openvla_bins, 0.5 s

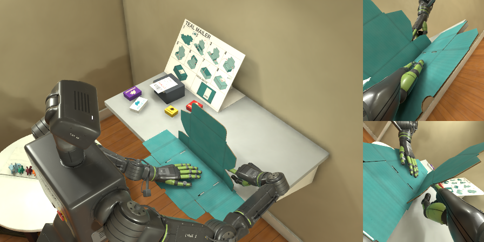R 237 244 1497, -4 45 89, -71 -65 29, 0, tips 32 83 87, 24 144 97, 5 40 64, -9 37 58, -21 38 55. L -11 273 1568, 35 60 72, -90 41 10, 31, tips 56 -104 74, 27 -144 96, 4 -155 100, -18 -145 97, -40 -123 85. Base. Camera 2047, -1 -71 -70

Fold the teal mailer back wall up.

106 142 108 98 147 97 0 128 128 128 132 125 130 128 128 128 128 128 128 128 128 128 128 128 128 128 128 128 39 128 128 128 128 129 128 127 130 129 128 129 129 128 128 128 128 128 128
